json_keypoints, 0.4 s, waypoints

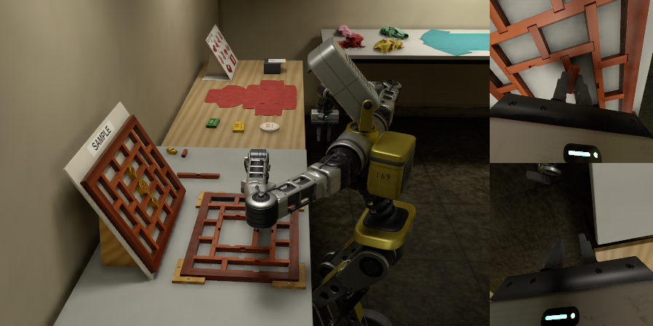R 290 -320 97, -1 0 -100, 91 41 -1, 29. L 299 250 58, 1 0 -100, -100 9 -1, 15. Base. Camera -379 1510 1028, 44 -76 -48, -87 -49 -2
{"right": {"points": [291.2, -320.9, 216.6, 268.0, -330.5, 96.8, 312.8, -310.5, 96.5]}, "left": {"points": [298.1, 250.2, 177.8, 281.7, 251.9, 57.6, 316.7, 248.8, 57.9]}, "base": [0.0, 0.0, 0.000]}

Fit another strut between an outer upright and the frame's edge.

{"right": {"points": [291.1, -320.6, 216.7, 267.9, -330.4, 96.8, 312.7, -310.4, 96.6]}, "left": {"points": [231.6, 400.8, 178.2, 221.8, 398.8, 58.2, 241.2, 404.0, 58.2]}}
